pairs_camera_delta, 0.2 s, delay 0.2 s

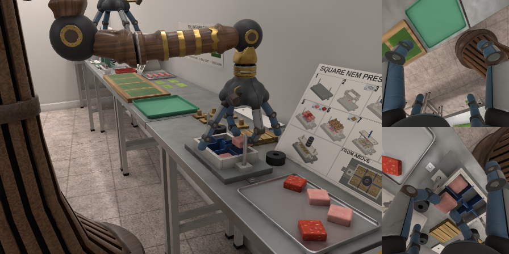R 145 34 916, 2 94 33, -41 -30 86, 37, tips 0 -28 162, 125 0 173, 0 29 163, -122 0 174. L -317 -381 1382, 2 94 33, 63 25 -73, 195, tips 0 110 179, 110 0 179, 0 -110 179, -110 0 179. Base. Camera 424, -2 -94 -34

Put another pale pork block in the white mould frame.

R: position x=+1 y=+11 z=+4 rotation rx=+0.0 ry=+0.0 rz=-0.1 grip=-15 thumb thumb_x=+0 thumb_y=+3 thumb_z=-1 index index_x=+0 index_y=+0 index_z=+0 middle middle_x=+0 middle_y=-5 middle_z=-2 ring ring_x=+0 ring_y=+0 ring_z=+0 | L: position x=+0 y=+0 z=+0 | base forward=+0 left=+0 turn_left=+0.0
